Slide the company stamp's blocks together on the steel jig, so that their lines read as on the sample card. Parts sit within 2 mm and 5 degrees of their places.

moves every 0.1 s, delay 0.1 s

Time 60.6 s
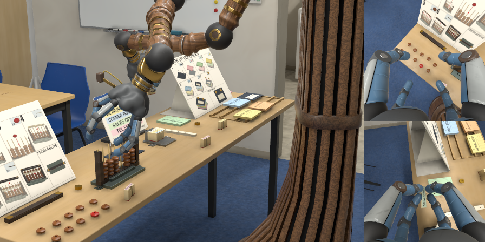C516 R464640885538579548520544412021t500481677i517500677m501522678r478499678e536577818 L442625649442582493434459563106t500563679i563500679m500437679r437500679e489533751

R501464464501481498500e526512486
R505478462502474499500e540516493
R508491463502471499500
R510502465502470499500
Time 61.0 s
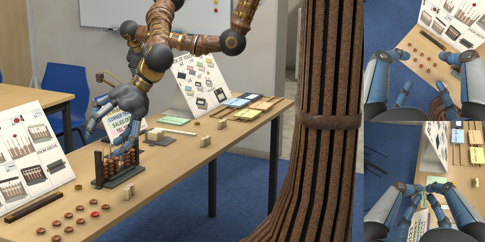C516 R464627870521578559546545423021t500481677i517500677m501522678r478499678e549582813 L442625649443582494434459563106t500563679i563500679m500437679r437500679e489533751

R511509467502469499500
R511512467502469500500
R511513465501469500500
R514514460501469500500
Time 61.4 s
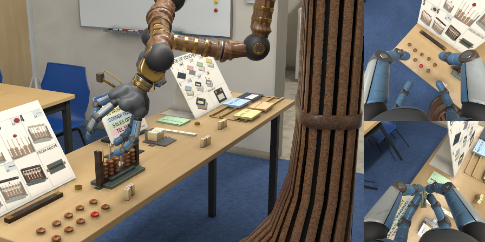C516 R467631855492576565575547454021t500481677i517500677m501522678r478499678e573589819 L442625649443582494434459563106t500563679i563500679m500437679r437500679e489533751

R517516455501471501500
R520517451500481501500
R522519449499492500500
R522519447
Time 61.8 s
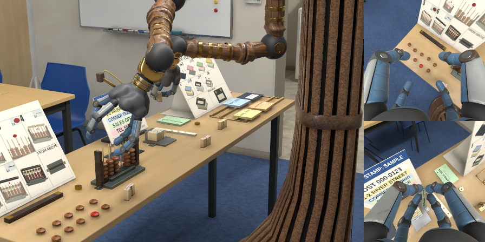C516 R474638835470575559586548482021t500481677i517500677m501522678r478499678e591589829 L442624649442582493434459563106t500563679i563500679m500437679r437500679e489532751

R522520447
R523520447500500500500
R524519448
R523520449
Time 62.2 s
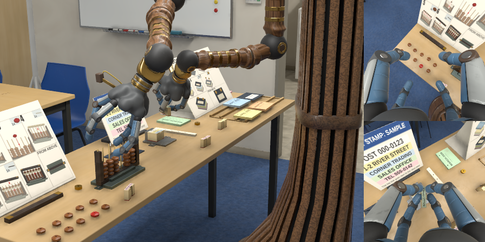C516 R483646812469574560586549483021t500481677i517500677m501522678r478499678e592589828 L441625649443582494434459563106t500563679i563500679m500437679r437500679e489532751

R521522451
R518528460
R514534468
R510537480
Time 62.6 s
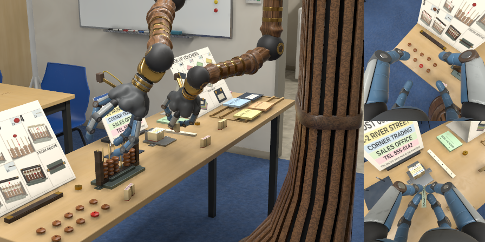C516 R491658792470574560586549483021t500481677i517500677m501522678r478499678e587590823 L442625649443582493434459563106t500563679i563500679m500437679r437500679e489532751

R506536488
R504531495
R501523499
R501512501t500499500i502500500m499498499r502501499
